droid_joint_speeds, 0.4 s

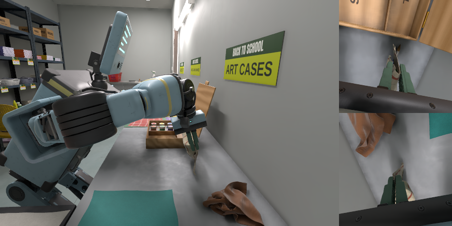R joints 148 45 -98 103 97 -81 -39, 570 -204 136, 27 9 -96, -95 -10 -28, 4. L joints 139 15 -86 93 88 -94 -6, 547 15 135, 28 1 -96, 96 10 28, 14. Torso joints 274. Base. Camera 495 -791 398, -3 97 -23, 100 3 2

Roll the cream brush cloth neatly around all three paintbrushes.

[-0.08, -0.13, -0.09, -0.26, 0.25, -0.16, -0.14, 1.00, -0.16, -0.04, 0.04, -0.23, 0.22, -0.05, -0.16, 1.00, 0.003, 0.000, 0.000, 0.000]
